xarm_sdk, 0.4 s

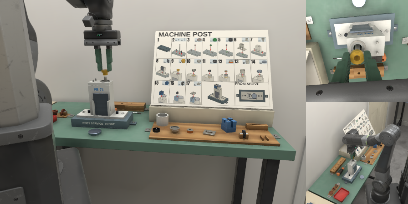R 265 -249 204, 0 0 -100, 52 85 0, 22. Camera -490 -96 303, 88 -39 -28, -40 -91 -1
arm.set_servo_cartesian([265.2, -248.6, 203.5, -179.9, 0.0, 148.5])
arm.set_gripper_position(171)

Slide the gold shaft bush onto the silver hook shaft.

arm.set_servo_cartesian([265.1, -248.4, 192.9, -179.9, 0.0, 148.5])
arm.set_gripper_position(95)
